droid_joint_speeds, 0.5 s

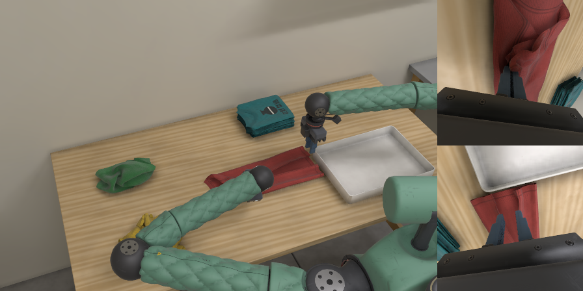R joints 106 36 -97 111 102 -87 -16, 692 -57 107, 0 0 -100, -100 0 0, 22. L joints 92 61 -93 137 58 -81 -22, 643 227 27, 53 -1 -85, 83 -17 52, 3. Torso joints 464. Base. Camera -450 739 1389, 68 -25 -68, -35 -94 -1

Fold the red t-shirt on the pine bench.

[0.00, 0.00, 0.00, 0.00, 0.00, 0.00, 0.00, 0.80, 0.18, -0.15, 0.14, -0.37, 0.67, -0.20, -0.31, 1.00, 0.000, 0.000, 0.000, 0.000]
